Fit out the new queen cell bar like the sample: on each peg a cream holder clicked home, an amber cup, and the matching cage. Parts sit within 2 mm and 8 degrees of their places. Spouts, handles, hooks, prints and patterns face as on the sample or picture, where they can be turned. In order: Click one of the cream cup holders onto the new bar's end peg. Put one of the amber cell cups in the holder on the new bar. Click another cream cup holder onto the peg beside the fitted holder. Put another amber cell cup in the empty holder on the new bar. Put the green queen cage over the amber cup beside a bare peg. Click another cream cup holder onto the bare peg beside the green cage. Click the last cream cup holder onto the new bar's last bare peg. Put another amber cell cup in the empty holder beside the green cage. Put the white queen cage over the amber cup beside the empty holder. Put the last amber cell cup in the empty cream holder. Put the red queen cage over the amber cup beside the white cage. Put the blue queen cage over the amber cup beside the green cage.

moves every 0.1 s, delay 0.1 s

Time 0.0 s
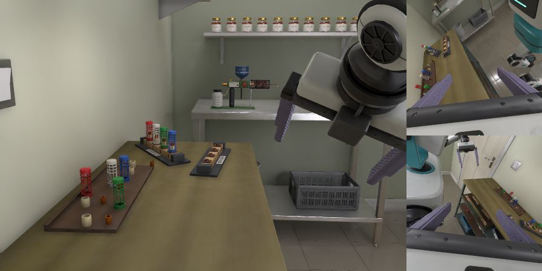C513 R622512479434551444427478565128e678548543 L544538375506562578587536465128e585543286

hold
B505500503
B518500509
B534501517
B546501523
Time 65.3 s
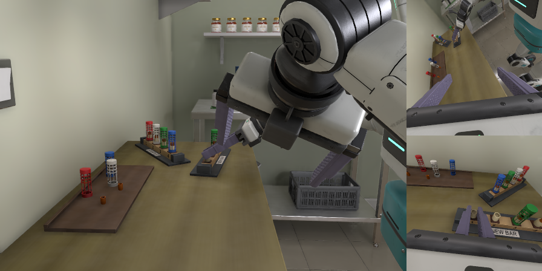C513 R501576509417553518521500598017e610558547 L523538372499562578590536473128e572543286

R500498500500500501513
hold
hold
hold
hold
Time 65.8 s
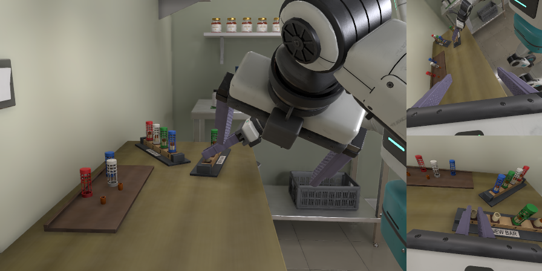C513 R501575509417553518521500598030e610558547 L523538372499562578590536473128e572543286

hold
R500497499
R501487496
R495482487500499499500e482494496
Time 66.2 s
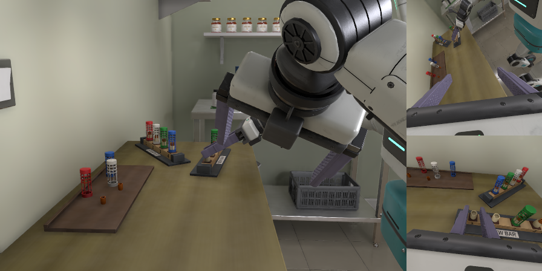C513 R501573509417553518521500598030e609557547 L523538372499562578590536473128e572543286

R482483474500497499497
R471489463500494499500
R465495459500493499500
R464500459500493499500
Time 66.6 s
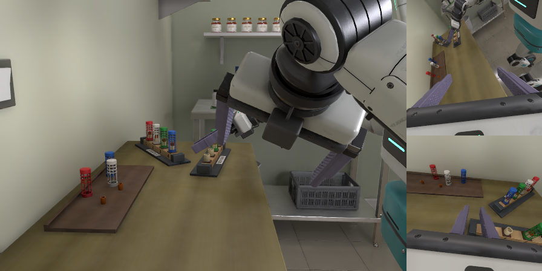C513 R492568497417554513515500599030e597557542 L523538372499562578590536473128e572543287

R463502459500493499500
R463502459500493500500
R463503459500493500500
R462502459500494500500
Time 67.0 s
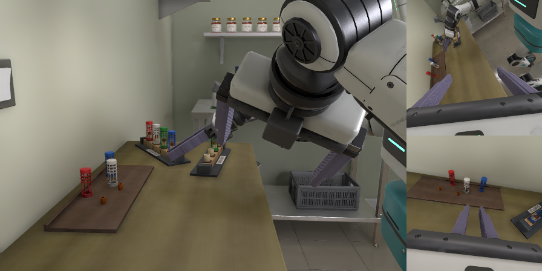C513 R474568476417556504504499600027e576558526 L523538372499562578590536473128e572543287

R462503459499494499500
R463502460499493499500e474492467
R463503460500492499500
R463504460500493500500
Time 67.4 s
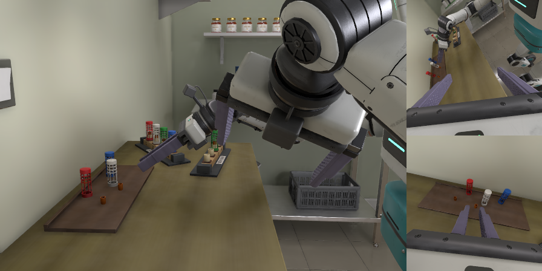C513 R460569461419558496495500600027e566556515 L523538372499562578590536473128e572544287

R463507460499493500500
R466513467500495500500
R473520478500497500500
R481523488
